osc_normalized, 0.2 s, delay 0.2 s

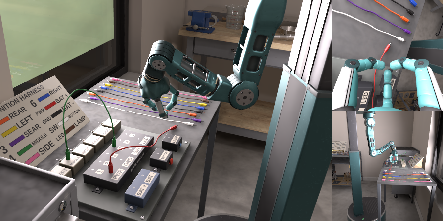R 317 -83 887, -38 -21 -90, -79 58 20, 14, tips 0 -15 136, 13 7 137, -13 8 137. Base. Camera 434 888 1397, -11 -88 -46, -99 9 6

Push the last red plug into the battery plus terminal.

[-0.041, -0.040, -0.136, -0.020, 0.045, 0.043, 0.81, 0.000, 0.000, 0.000, 0.000, 0.000, 0.000, 0.000, 0.000, 0.000, 0.000, 0.000, 0.000]
